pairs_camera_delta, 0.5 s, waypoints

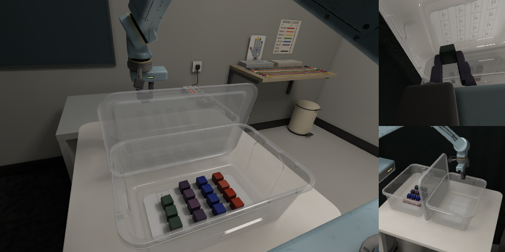R -152 -97 618, -13 78 61, 92 -14 37, 25. Base. Camera 441, 6 -87 -49

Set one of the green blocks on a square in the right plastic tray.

position x=-25 y=+85 z=+103 rotation rx=+0.3 ry=+0.0 rz=+0.3 grip=-25
